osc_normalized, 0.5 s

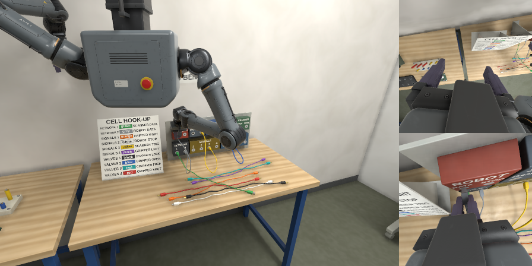R 338 -98 212, 48 18 -86, 34 -94 0, 15. L 243 438 623, 10 -1 -99, 2 -100 2, 94. Base. Camera -850 -263 714, 93 2 -38, 2 -100 0

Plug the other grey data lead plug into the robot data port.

[0.041, 0.016, 0.000, -0.001, -0.008, 0.001, 1.00, 0.000, 0.000, 0.000, 0.000, 0.000, 0.000, -1.00, 0.000, 0.000, 0.000]
